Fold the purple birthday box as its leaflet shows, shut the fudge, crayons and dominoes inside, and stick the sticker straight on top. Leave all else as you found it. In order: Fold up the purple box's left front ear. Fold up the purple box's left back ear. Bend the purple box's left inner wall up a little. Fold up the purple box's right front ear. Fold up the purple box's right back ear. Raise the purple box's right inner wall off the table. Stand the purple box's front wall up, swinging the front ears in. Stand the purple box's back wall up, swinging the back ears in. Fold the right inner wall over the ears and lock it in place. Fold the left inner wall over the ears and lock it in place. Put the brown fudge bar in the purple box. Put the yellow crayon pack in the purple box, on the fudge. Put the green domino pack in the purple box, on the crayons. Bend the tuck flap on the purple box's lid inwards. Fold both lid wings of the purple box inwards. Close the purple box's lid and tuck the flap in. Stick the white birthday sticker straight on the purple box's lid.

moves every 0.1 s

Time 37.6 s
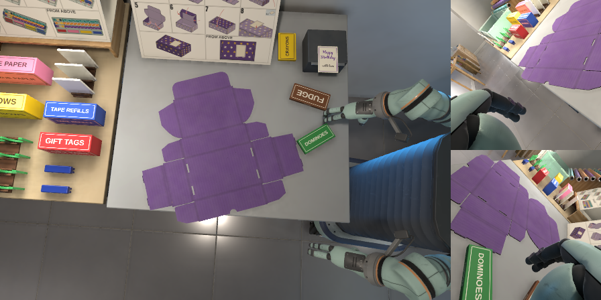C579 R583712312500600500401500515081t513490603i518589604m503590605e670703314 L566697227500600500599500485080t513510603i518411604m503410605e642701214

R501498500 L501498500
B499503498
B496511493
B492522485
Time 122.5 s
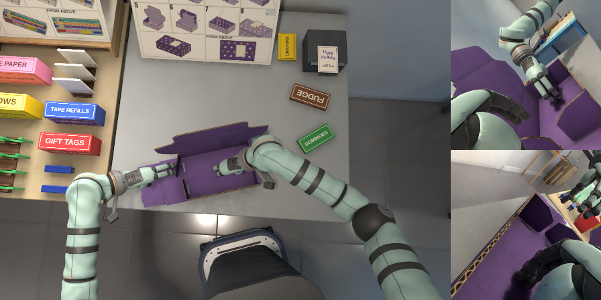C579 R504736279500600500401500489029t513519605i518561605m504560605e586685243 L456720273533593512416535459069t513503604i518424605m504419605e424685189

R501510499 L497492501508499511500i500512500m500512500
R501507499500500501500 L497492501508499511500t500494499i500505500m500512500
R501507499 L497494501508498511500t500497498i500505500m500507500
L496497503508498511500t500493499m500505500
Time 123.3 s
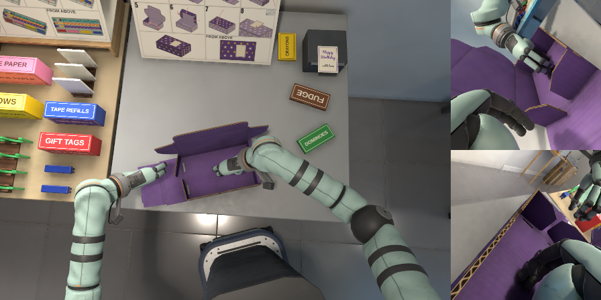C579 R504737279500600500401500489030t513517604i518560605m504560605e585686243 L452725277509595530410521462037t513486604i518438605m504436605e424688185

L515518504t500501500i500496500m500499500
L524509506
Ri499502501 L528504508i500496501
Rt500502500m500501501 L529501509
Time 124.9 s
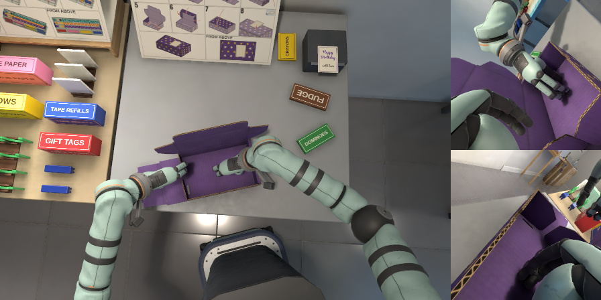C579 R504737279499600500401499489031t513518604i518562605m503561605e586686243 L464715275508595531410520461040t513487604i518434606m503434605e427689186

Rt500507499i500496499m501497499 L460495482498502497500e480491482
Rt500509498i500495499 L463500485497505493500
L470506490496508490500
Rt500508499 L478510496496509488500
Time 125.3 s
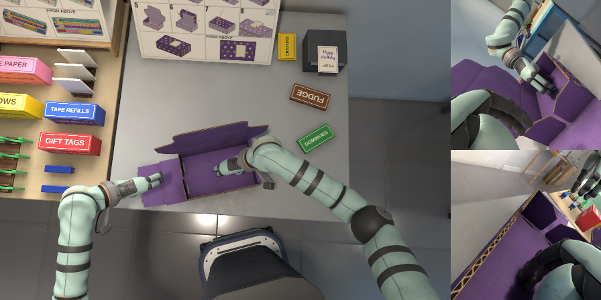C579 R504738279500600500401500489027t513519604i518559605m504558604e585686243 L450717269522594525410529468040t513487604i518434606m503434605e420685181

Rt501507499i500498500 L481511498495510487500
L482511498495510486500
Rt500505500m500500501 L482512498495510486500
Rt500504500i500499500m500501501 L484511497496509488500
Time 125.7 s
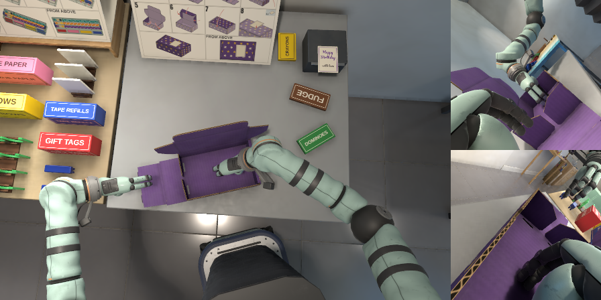C579 R504737279500600500401500489027t513519604i518559605m504558605e586686242 L442722267545588514414547479040t513487604i518434606m503434605e420682190

L491505498498505493500
Rt500503500
Rt500502500i500501500 L501499500499501501500
Rt500501500m500502500
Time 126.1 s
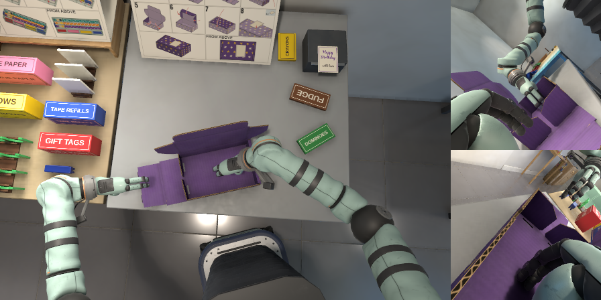C579 R504737279500600500401500489027t513519604i518559605m504558605e586686242 L441723267549587511415550482040t513487604i518434606m503434605e421680195

hold
hold
L500499500
Rt500504500i500499500m499500500 L500506500
Rt500505500i500498500 L501518501
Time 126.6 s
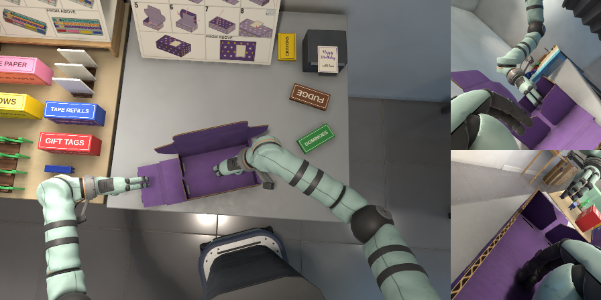C579 R504738279500600500401500489027t513519604i518559604m504559604e585686242 L440724267549587510415550482040t513487604i518434606m503434605e422680196

Rm500499500 L503524501
L506523502500499501500
Ri500499500 L511516503499499503500
Rt500503500m500501500 L516505504499500505500
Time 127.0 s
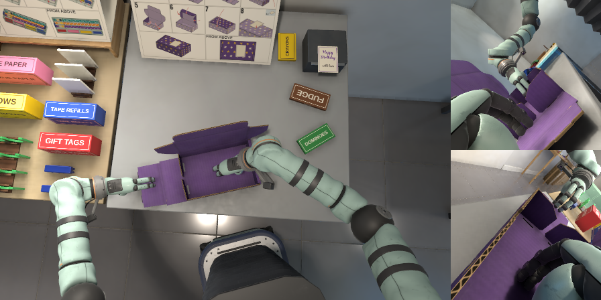C579 R504737279500600500401500489026t513520604i518559605m504558604e585686243 L443734268548587510415549481040t513487604i518434606m503434605e426681200

Rt500502500i500501500 L516495504499500507500
Rt500501500 L514489503498500510500
L512485502498500510500
L511484501498500509500t500499500
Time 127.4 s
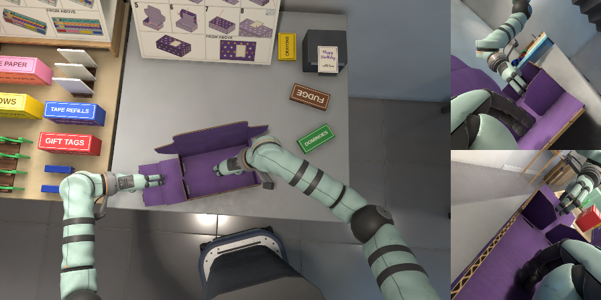C579 R504738279500600500401500489027t513519604i518559604m504559604e585686243 L449731269535593508409536480041t513488604i518434606m503434605e425682195

Rt500502500 L512483502498500508500
Rt500504500i500499501 L514482503498500506500
Rm500499501 L516480504499500504500t500498501
Ri500499500m500499500 L521478505
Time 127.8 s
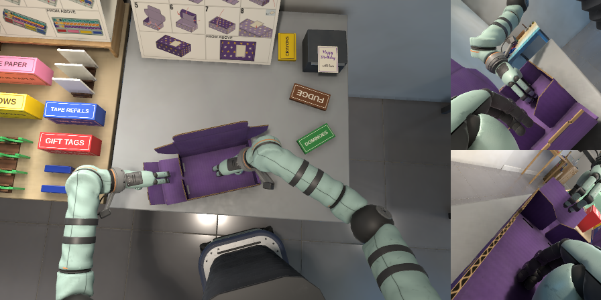C579 R504737279500600500401500489027t513519604i518558605m504559605e585686243 L455723270525597506406526479042t512489605i518434606m503434605e422681194

L526478506t500497500
Rt500503500i500501500m500501500 L530481506
Rt500502500 L532484507t500495500
Rt500501500 L534487508t500495500
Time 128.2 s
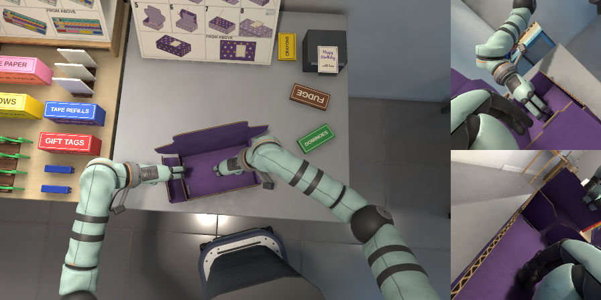C579 R504737279500600500401500489027t513519604i518558605m504559605e585686243 L467715273525597506406526479041t512488605i518434606m503434605e424680197

Ri500501500 L526487506
L512483503t500497499
Rt500500501 L503480501
Rt500501500 L500478500
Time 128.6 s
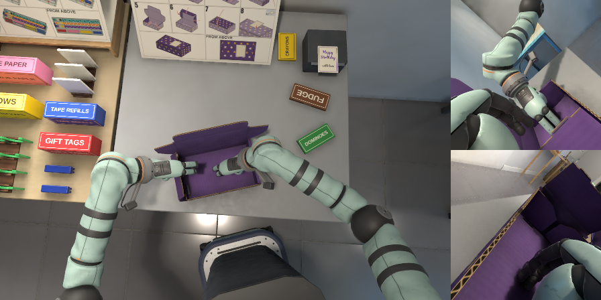C579 R504737279500600500401500489027t513519604i518559605m504560605e585686243 L474708275525597506406526479038t513485604i518434606m503434605e424679200

Rt500502500 L500483500
L500492500t501500500
Lt500502500
Rt500503500i500499500
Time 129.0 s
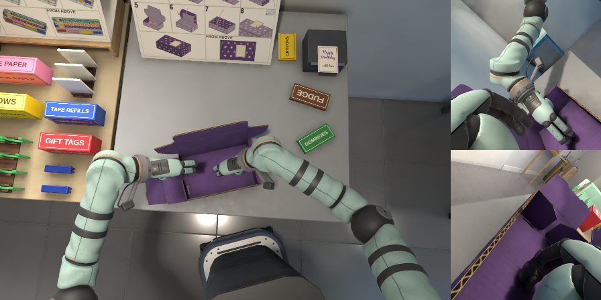C579 R504737279500600500401500489027t513520604i518559604m504560605e585686242 L474703275525597506406526479038t513485604i518434606m503434605e423677201

Rm500499500
hold
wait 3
Rt500502500i500500501m500501500 L481504497t500496501i500506500m500504501
L462508492500500499500
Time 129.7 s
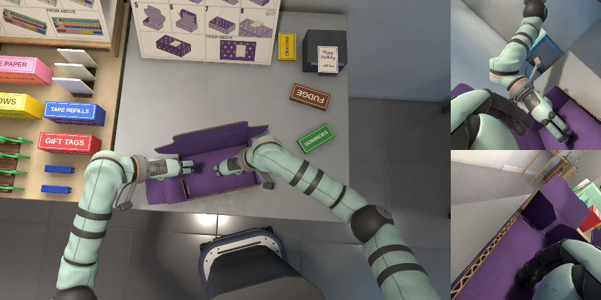C579 R504737279500600500401500489027t513520604i518559605m504559605e585686243 L470704274525597506406526479038t513486604i518435606m503435605e422677200

R501506499t500501500 L456509490500500498500t500495500i500506500m500505500
Ri500501500 L455510490500500498500i500503499m500502499
Rt500501500 L456509491t501488497i500508498m500505498
Rt500501500i500502500 L458510491501500499500t500498500i500502500m500501500
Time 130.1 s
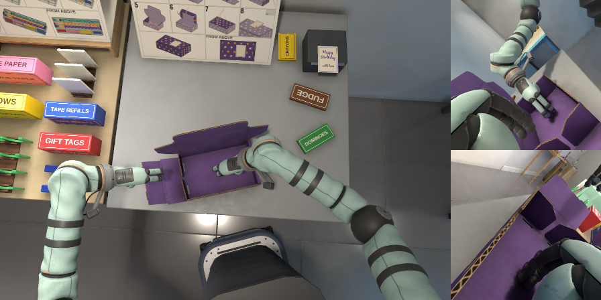C579 R504737279500600500401500489027t513519604i518558605m504560605e586686242 L451709270528596506407529479025t513479604i518443605m503440605e416675193

L460512492501500498500t500493498i500505499m500503500
Rt500503500i500499500m500499500 L464516492500500497500t499504501i500497501m500500501
Rt500505500 L477524495501500495500
Rt500506500i500498500 L493530499502500492500i500496501
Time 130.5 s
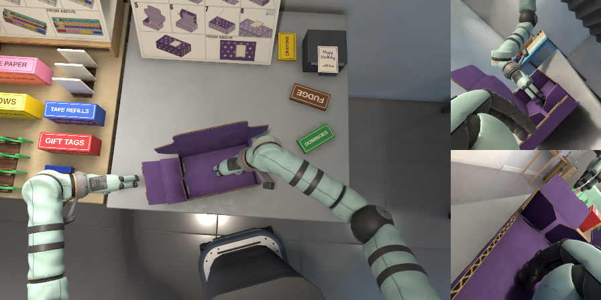C579 R504737279500600500401500489027t513519604i518558605m504559605e586686242 L435717267534594508409535480023t513478604i518443605m503442605e415675192

Rt500505500 L509526502502500491500
Rt500504500i500499500 L521517505502500491500
Rt500502500i499500500 L527510506502500493500
Ri500501500m500501500 L530506506501500495500
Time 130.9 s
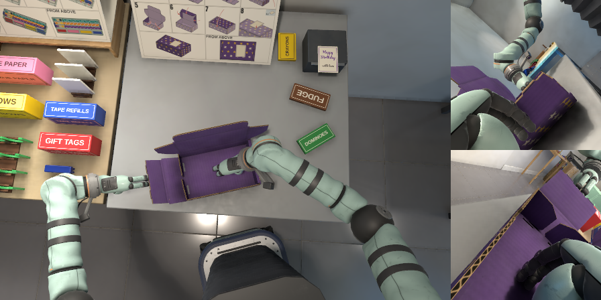C579 R504737279500600500401500489026t513520604i518558605m504559605e585686243 L443726269547587511415549481025t512479604i518442605m503442605e423680196

Rt500501500 L529500506501500495500
L526494506502500494500
Rt499500500 L523491505501500494500
Ri500502501 L522491505501500495500
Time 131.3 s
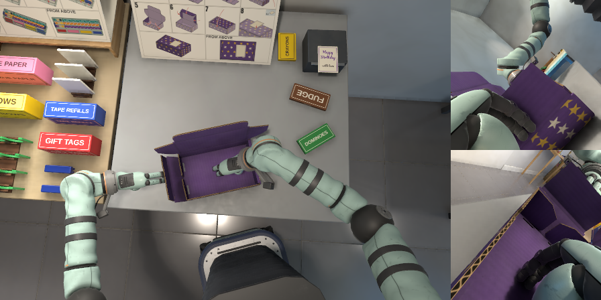C579 R504737279500600500401500489027t513520604i518558605m504560604e585686243 L455724271555583512419556482025t512480604i518442605m503442605e427683197

Ri500501501 L521492504501500497500m500499500
Rt500502500 L520493504
Ri500501500 L518495504m500498500
Rt500502500 L516496504
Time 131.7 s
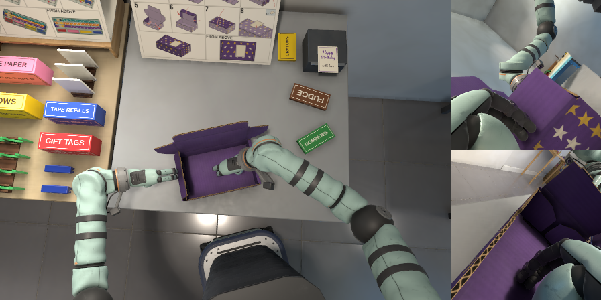C579 R504737279500600500401500489027t513519604i518558605m504560604e586686242 L463722273557581513421558483025t512480604i518442605m503442605e430685197

Rt500501500 L515499503499500501500
Rt500501500 L514504503499500503500
Rt500503500 L513508502499500505500i500496501m500500501
Rt500505500i500499500m500499500 L512512502499500507500i500494501
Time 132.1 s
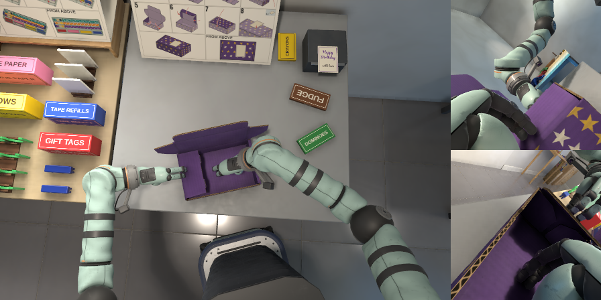C579 R504738279500600500401500489027t513519604i518558604m504560604e585686243 L469723274554584512418555482024t512480604i517445604m503441605e432686197

Rt500506499 L510514502498500508500
L507515501498500508500i500497500
Rt500504500 L503515500499500506500m500501500
Rt500503500i500499500 L500513500499500504500
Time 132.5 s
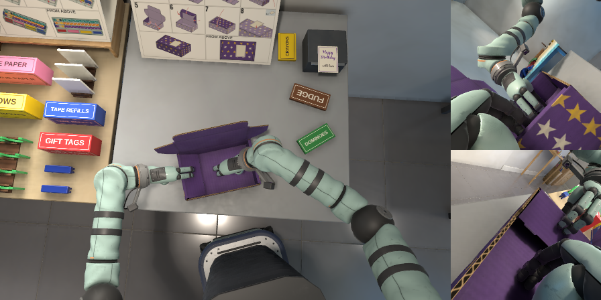C579 R504738279500600500401500489026t513520604i518559605m504559604e585686242 L472729275545589510413546481028t512480604i518439605m503440606e434687199

Rt500502500 L500509500499500503500i500501500
Rt500501500i500500501m500501500 L500503500i500502500m500503499
Rm500501501 Lt501499500i500501500m500502499
Rt500500501 Lt501494499i500503499m500503499
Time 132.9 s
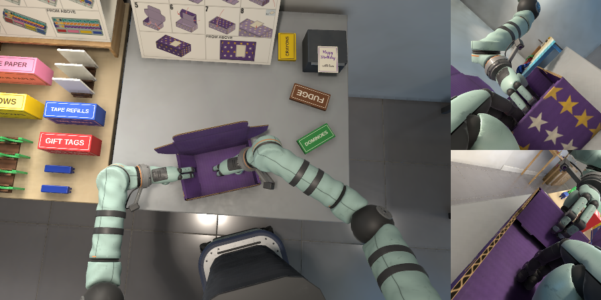C579 R504737279500600500401500489027t513520604i518558605m504559605e585686242 L472731275543590509412544481028t512480604i518439605m503440605e434687199

Ri500502500 L500500499500500501500
Rm500501500 L501502500499500507500t500499500i500501500m500501500
L502503501497500514500t500502500i500499500m500499500
Rt500499500 L503504501496500517500t500503500i500498500m500498500
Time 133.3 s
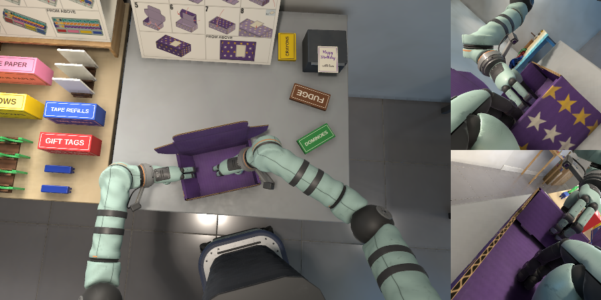C579 R504737279500600500401500489027t513520604i518559605m504560605e585686243 L472732275533594507408533480027t513479604i518439605m503439605e433686199

L503504502496500517500i500499500
L503504502496500517500
Rt500500501 L502504501497499515500m500501500
Rt500503500i500499500m500499500 L501502501498500509500
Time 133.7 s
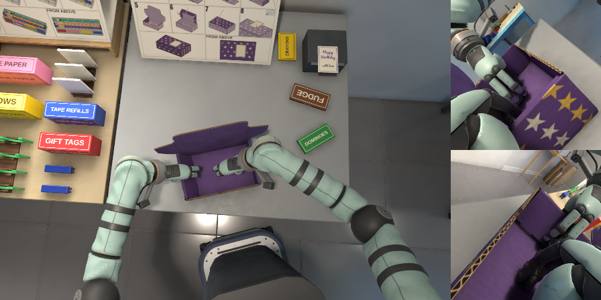C579 R504737279500600500401500489027t513520604i518559605m504560605e585686243 L472735275508600502403508478032t512481604i518437605m503437605e432683202

Rt500504500i500498500 Lm500502500
Rt500503500 L500499500500500501500
Rt500502500i500499500
Rt500501500m500501500 L499500500
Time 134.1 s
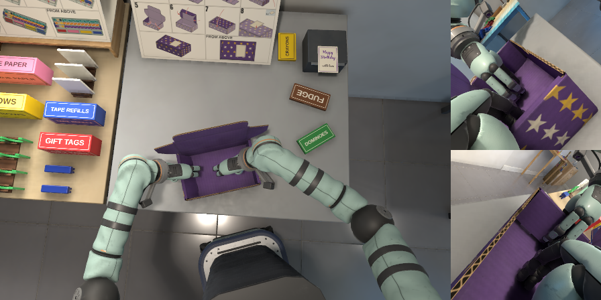C579 R504737279500600500401500489027t513520604i518559605m504559605e585686243 L473735276505600502402505479031t512481604i518437605m503438605e432683203

Lt500498500m500501500
Rt499500500i500500501 L499500499t500496500i500499500
hold
Ri500501500 L499501500499500501500t500497500
